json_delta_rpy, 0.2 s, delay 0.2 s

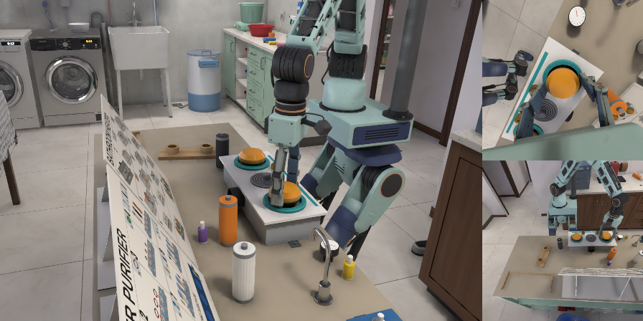R 395 374 925, 0 0 -100, 70 72 0, 80. Base. Camera 753 1117 1361, -29 -86 -41, -95 31 2

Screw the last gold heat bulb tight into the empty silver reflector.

{"arm": {"position": {"x": -0.2, "y": -0.4, "z": 0.2}, "grip": 0.48}}
